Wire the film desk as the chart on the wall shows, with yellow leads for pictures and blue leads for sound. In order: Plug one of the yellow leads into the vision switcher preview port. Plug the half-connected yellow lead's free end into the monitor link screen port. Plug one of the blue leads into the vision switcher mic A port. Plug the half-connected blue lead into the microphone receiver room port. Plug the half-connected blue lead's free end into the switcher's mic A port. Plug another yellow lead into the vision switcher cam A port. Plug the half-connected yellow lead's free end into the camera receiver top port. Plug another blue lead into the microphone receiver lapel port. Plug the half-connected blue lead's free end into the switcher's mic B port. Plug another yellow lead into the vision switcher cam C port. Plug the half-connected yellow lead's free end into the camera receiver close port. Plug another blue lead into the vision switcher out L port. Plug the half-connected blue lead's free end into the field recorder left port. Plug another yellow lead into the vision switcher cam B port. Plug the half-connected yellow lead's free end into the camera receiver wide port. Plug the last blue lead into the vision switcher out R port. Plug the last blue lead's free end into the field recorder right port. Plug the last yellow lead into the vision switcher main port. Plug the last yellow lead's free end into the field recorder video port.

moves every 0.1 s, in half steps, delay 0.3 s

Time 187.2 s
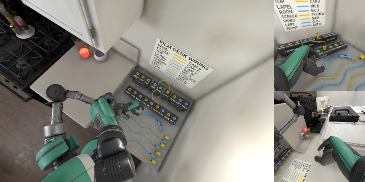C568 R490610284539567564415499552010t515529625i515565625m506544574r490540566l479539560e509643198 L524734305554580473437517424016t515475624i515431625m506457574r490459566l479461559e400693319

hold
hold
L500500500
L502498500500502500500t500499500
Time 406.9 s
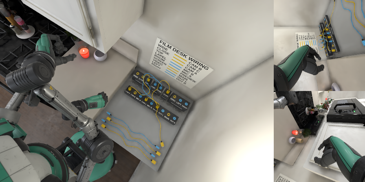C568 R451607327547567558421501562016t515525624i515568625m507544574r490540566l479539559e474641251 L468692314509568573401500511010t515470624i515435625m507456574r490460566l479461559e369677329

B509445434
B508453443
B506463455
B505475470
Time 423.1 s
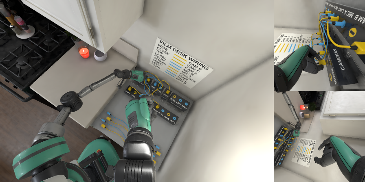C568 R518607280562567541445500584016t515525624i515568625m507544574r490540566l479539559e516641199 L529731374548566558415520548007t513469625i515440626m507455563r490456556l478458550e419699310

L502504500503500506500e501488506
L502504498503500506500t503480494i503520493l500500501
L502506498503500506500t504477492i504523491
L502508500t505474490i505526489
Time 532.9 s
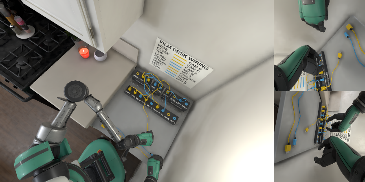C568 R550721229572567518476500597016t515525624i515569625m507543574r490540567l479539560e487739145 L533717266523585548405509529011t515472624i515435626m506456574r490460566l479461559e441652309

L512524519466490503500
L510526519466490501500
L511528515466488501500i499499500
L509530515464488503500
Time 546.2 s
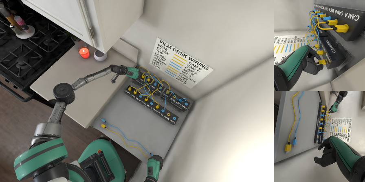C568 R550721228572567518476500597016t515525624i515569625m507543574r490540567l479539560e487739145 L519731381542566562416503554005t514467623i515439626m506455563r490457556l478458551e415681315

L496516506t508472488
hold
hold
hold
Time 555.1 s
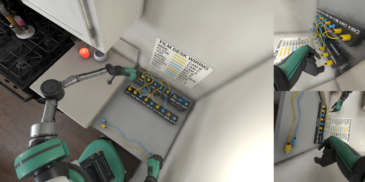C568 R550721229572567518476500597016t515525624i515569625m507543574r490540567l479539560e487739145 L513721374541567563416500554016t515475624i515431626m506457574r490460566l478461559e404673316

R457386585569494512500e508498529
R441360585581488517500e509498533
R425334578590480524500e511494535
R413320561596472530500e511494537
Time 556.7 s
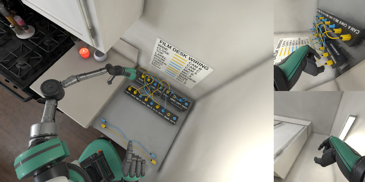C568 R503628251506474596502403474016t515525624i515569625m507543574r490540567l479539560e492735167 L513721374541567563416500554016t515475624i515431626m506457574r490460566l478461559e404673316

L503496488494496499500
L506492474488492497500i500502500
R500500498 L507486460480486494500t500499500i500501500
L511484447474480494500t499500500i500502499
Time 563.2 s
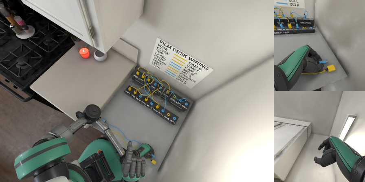C568 R503628251505474596502404474016t515525624i515569625m507543574r490540567l479539560e492735167 L545751236557574464447500415000t517464624i517444626m506457572r490460563l479461557e447709294

L500480502t502485495i503516494m500500497l500499498
L500484500m500500497r500499497l500499498
Lm500500497l500499498
hold
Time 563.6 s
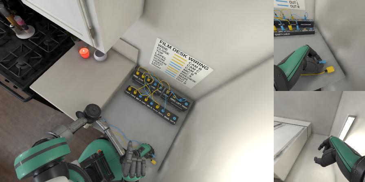C568 R503628251505474596502404474016t515525624i515569625m507543574r490540567l479539560e492735167 L545748236557574464447500415000t516464624i516443626m506456568r490460560l479460554e447708294

Lm500499498r499499499l500499499
hold
L502496502502502500500
L506488504508508501500r500498499
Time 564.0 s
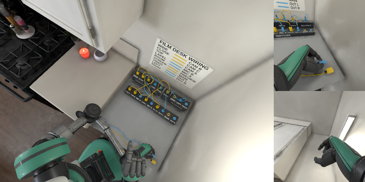C568 R503628251505474596502404474016t515525624i515569625m507543574r490540567l479539560e492735167 L545746236557574464447500415000t516464624i517443626m506456564r490459557l478459552e447707295

L509476511518512504500
L513468515526518504500
L520462522530520505500e519454516
L526460530530522505500
L529462537532522507500
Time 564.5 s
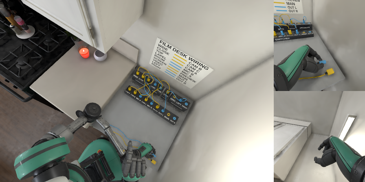C568 R503628251505474596502404474016t515525624i515569625m507543574r490540567l479539560e492735167 L546743237554577467443505418000t516464624i517443626m506455563r490457556l478458551e448705296

L531466539532522507500
L535468541532522505500
L535472543532522505500
L534474545532522505500e509456509
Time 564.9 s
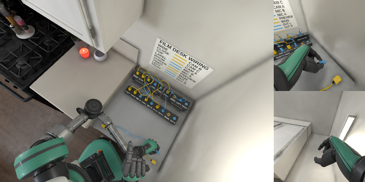C568 R503628251505474596502404474016t515525624i515569625m507543574r490540567l479539560e492735167 L551736244546585477430519431000t516464624i517443626m506455563r490457556l478458551e451695299

L534478545532522505500e509456509
Re500500502 L534480545532522505500e510460505
L535484543532522505500t503483494i502518493
L535482543532522505500t503484495i501517494
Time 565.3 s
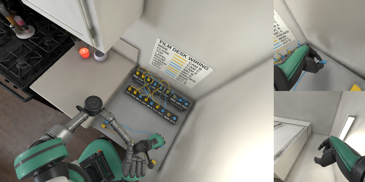C568 R503628251505474596502404474016t515525624i515569625m507543574r490540567l479539560e492735167 L557731252541591489421529447000t516464624i517443626m506455563r490457556l478458551e453687301

L534488545532522505500t503483494i502518493
L536490545532522505500t503480492i504521491
L536492545532522505500t502477490i505524489
L534492545532522505500t502474488i506527487e513472493
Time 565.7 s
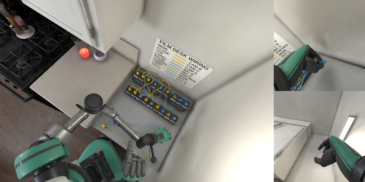C568 R503628251505474596502404474016t515525624i515569625m507543574r490540567l479539560e492735167 L565727263536593506411536471000t517464624i516443626m506455563r490457556l478458551e455679301

L534496547532522505500t501471487i506529485e515472491
Re502500500 L534498547530522505500t502468485i507532483
L534502545530522507500
L533504543532522505500
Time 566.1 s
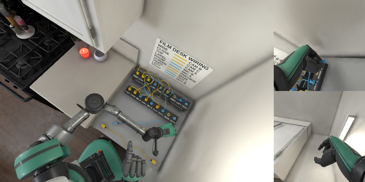C568 R503628251505474596502404474016t515525624i515569625m507543574r490540567l479539560e492735167 L572725274534591522407536494000t519464624i516444626m506455563r490457556l478458551e458674300

L531510541532524505500t501469485
L527512538532524505500
L525512534532522505500
L520516526532522505500
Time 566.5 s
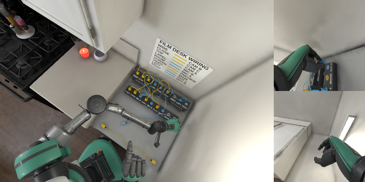C568 R503628251505474596502404474016t515525624i515569625m507543574r490540567l479539560e492735167 L580725284535586537406531517000t519464624i516444626m506455563r490457556l478458551e462670297

L516518523532522505500t500472487i506529485
L512520519530520505500t499479492i504523490m500499499l500500499
L511520515528518504500t498486495i503516494
L507520511522514504500
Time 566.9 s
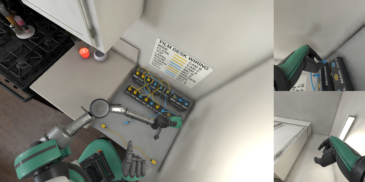C568 R503628251505474596502404474016t515525624i515569625m507543574r490540567l479539560e492735167 L585727291539579548409522536000t519464624i516444626m506455563r490457556l478458551e466669293

L503518506512510501500t499485495
L502514504506506501500
L500510502
L500506500
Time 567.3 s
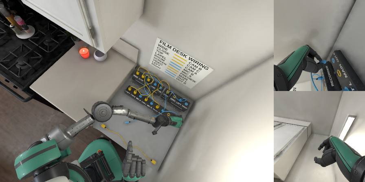C568 R503628251505474596502404474016t515525624i515569625m507543574r490540567l479539560e492735167 L588732295544568559416508553001t517465624i517443626m506454562r490457556l478458550e469669290

hold
hold
hold
hold
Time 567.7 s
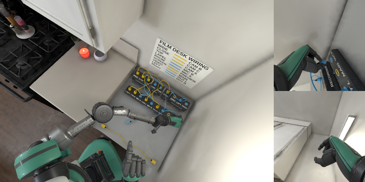C568 R503628251505474596502404474016t515525624i515569625m507543574r490540567l479539560e493735167 L588734296545566560417506556001t517465625i517443626m506454562r490457556l478458550e469671289

hold
L499506494504500500500
L499512488508500499500
L499512490
L500506496
L500504500
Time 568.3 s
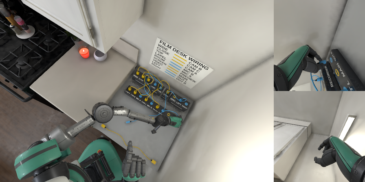C568 R503628251505474596502404474016t515525624i515569625m507543574r490540567l479539560e493735167 L588735296545566560417506556001t516465625i517443626m506454562r490457556l478458550e469671289

L500504500
L500504500
L498504500
L498506500
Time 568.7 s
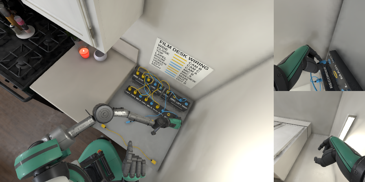C568 R503628251505474596502404474016t515525624i515569625m507543574r490540567l479539560e493735167 L588737294545564562417505556001t516465625i517443626m506454562r490457556l478458550e469674289

L498506502t501484495m500501501
L500504500
hold
L500502500t503481493i503519492
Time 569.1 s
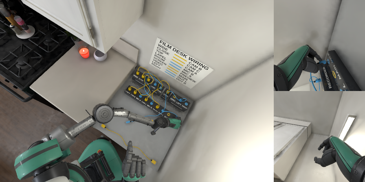C568 R503628251505474596502404474016t515525624i515569625m507543574r490540567l479539560e493735167 L588738295545564562417505556001t516465625i517443626m506454562r490457556l478458550e469674289

Lt503477491i503522490
Lt503475489i503525488
Lt504472488i503528486
Lt504470486i503531484
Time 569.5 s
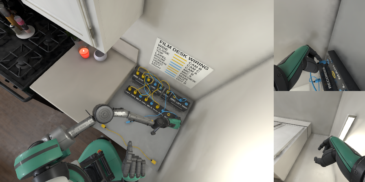C568 R503628251505474596502404474016t515525624i515569625m507543574r490540567l479539560e493735167 L588738295546564562417505556000t516465625i517443626m506455563r490457556l478458550e469675289

Lt505468485i505532483
Lt505471486i506529485
Lt505468485i506532483
L500502500t505470486i506530484
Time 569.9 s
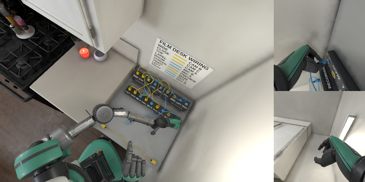C568 R503628251505474596502404474016t515525624i515569625m507543574r490540567l479539560e493735167 L588738295546564562417505556000t516464624i516444626m506455563r490457556l478458550e469675289

L498506502t504476490i505525489m500499499
L498510504t504473488i505528487
L498512504t505470485i506530484
L498514504t505469485i507532483
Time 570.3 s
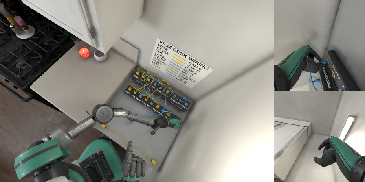C568 R503628251505474596502404474016t515525624i515569625m507543574r490540567l479539560e493735167 L588738295546564562417505556000t516464624i516444626m506455563r490457556l478458550e469675289

hold
L500510504
hold
hold
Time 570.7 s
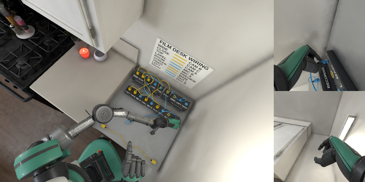C568 R503628250505474596502404474016t515525624i515569625m507543574r490540567l479539560e493735167 L587739295546564562417505556000t517463624i516443626m506454562r490457556l478458550e469676289

hold
L500506502
L500502500t503476490i505526488
Lt501492497i502509497
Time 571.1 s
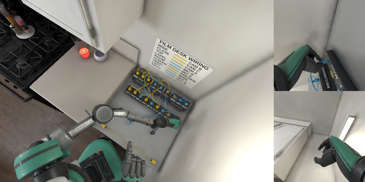C568 R503628250505474596502404474016t515525624i515569625m507543574r490540567l479539560e493735167 L587740295546564562417505556000t516463624i516443626m506454562r490457556l478458550e469676289

Lt500501500i500499500
Lt500501500i500499500
Lt500501500i499499500
Lt500502500i499499500
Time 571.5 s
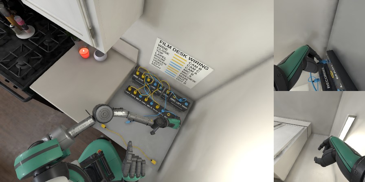C568 R503628251505474596502404474016t515525624i515569625m507543574r490540567l479539560e493735167 L587740295546564562417505556000t517463624i516443626m506454562r490457556l478458550e469676289

Lt500505500i499495499m500500502r500501501l500501501
Lt500505500i500494499m500501503r500501502l501503503
Lt500502500i500497499m500501505r500502506l500501504
Lt499500500m500502508r500501504l501501503
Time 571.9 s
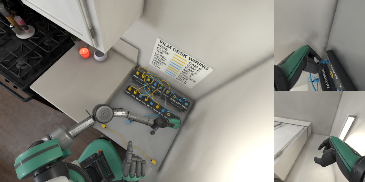C568 R503628251505474596502404474016t515525624i515569625m507543574r490540567l479539560e493735167 L587740295545564562417505556004t516466624i515440627m506454562r490457556l478458550e469676289

L500496500i500501500m500500505r500501507l501501505
L502490500500500502500m500499504r500501505l501501504
L502484502m500500502r500501503l500500503
L502480500500500504500m500500502r500500501l500500502
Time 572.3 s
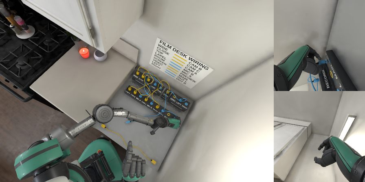C568 R503628251505474596502404474016t515525624i515569625m507543574r490540567l479539560e493735167 L587740295545564562417505556009t516470624i515435625m507456567r490459560l478460554e469676289

L502482500499500506500m500500502r500500501
L502482500499500506500e504484494
L500486502m500501501e498494502
hold
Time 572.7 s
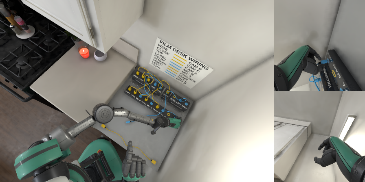C568 R503628251505474596502404474016t515525624i515569625m507543574r490540567l479539560e493735167 L588738295544565562417504556009t515470624i515436625m507456572r490460565l478461559e470673289

hold
hold
hold
L500502500500500502500
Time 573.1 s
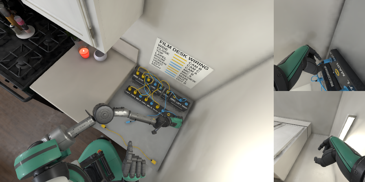C568 R503628251505474596502404474016t515525624i515569625m507543574r490540567l479539560e493735167 L588735295543566562417501556008t515470624i515436625m507457574r490460566l478461559e470671288

L498504500t500498500i500503500
Lt500496500i500505500
L498502500t500496500i500505500
Lt500496500i501505500
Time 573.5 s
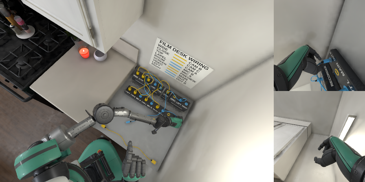C568 R503628251505474596502404474016t515525624i515569625m507543574r490540567l479539560e493735167 L588735295542567562417501556008t515469624i515436625m507457574r490460566l478461559e470671288

Lt500496500i501505500
Lt500496500i501505500
Lt500496500i501506500
Lt500497500i500501499
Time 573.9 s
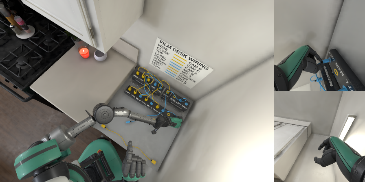C568 R503628251505474596502404474016t515525624i515569625m507543574r490540567l479539560e493735167 L587736295542567562417501556001t515465624i516442626m507457574r490460566l478461559e470671288

L500500500t501493498i501508497r500500499
Lt501488496i502514495m500500497r500500497l501499498
Lt502484494i503518494
Lm500500497r500500497l501499497
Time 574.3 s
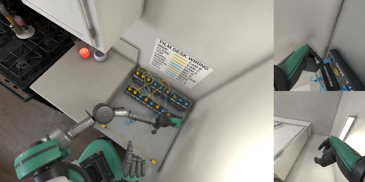C568 R503628251505474596502404474016t515525624i515569625m507543574r490540567l479539560e493735167 L587735295542567561417501556000t515463625i516444626m507457574r490460566l478461559e470671288

Lm500500497r500500497
L500504500m500500497r500500497l500500498
L502508502m500500497r500500497l500500498
L500512502m500500497r500500497l500500498
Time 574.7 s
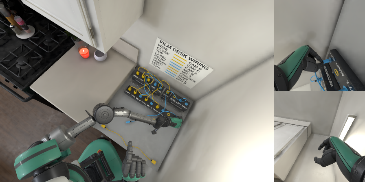C568 R503628251505474596502404474016t515525624i515569625m507543574r490540567l479539560e493735167 L588735295542567561417501556000t516462625i518446626m507457570r490460563l479460557e470671288

L498516502
L498520504m500500497r500499498l500499498
L498522506
L496526506
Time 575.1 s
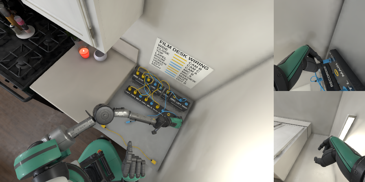C568 R503628250505474596502404474016t515525624i515569625m507543574r490540567l479539560e493735167 L588736295543566561417501556000t514462624i518446626m507457566r490460559l479460554e470671288

L493530507t503485495m500499499r499499499l500499498
L493532509
L495528510
L495528508m500499499r500499499
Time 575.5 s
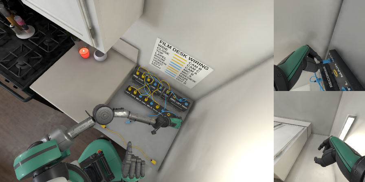C568 R502628250505474596502404473016t515525624i515569625m507543574r490540567l479539560e493735167 L588737295543566561417502556000t513462624i518446626m507457564r490459557l478459552e470672288

L496530506
hold
L493530507
L493530509
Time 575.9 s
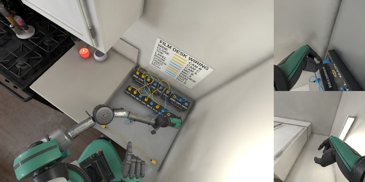C568 R502628250505474596502404473016t515525624i515569625m507543574r490540567l479539560e493735167 L588738295544566561417502556000t512461624i518446626m507455563r490458556l478458551e470674288

hold
hold
L496518506
L498508504
L500500502
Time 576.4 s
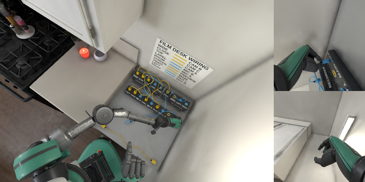C568 R502628250505474596502404473016t515525624i515569625m507543574r490540567l479539560e493735167 L588738295544566561417503556000t512461624i517446626m507455562r490458556l478458551e470674288

L500494500
L500498500
Li501517493r500499500
L498502500t502491496i500511495m500501503r500500502l500501501
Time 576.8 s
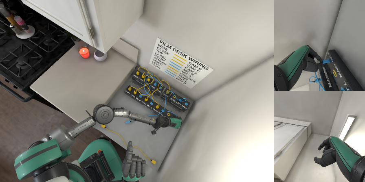C568 R503628251505474596502404474016t515525624i515569625m507543574r490540567l479539560e493735167 L588737295542567561417501556000t514461624i518446626m507455562r490458556l478458551e470673288

Lt501501499i499499499m500502507r500501504l501501503
Lt502508500i499491499m500501507r500501506l501502507
Lt502509500i499490499r500501504l500501505
Li499490500m500500502
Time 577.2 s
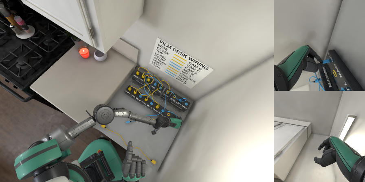C568 R503628251505474596502404474016t515525624i515569625m507543574r490540567l479539560e493735167 L588737295542567561417501556000t513462624i516446626m507455563r490457557l478459551e470673288

Lt500503500i499496500m500500502r500500502l500500502
Lm499500502r500500502
L500498498i500501500m499500502r500500502
L493492489t500499500m500500502r500500502l501500501
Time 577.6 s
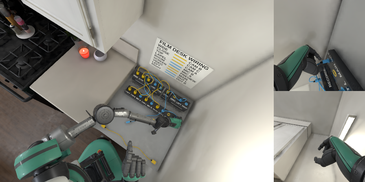C568 R503628251505474596502404474016t515525624i515569625m507543574r490540567l479539560e493735167 L588737295542567562417501556009t515471624i515436625m507456570r490459562l478460557e470673288

L486484479m500500502r500501501
L480476474r500501501
L480474474r500501501l500500501
L484472479
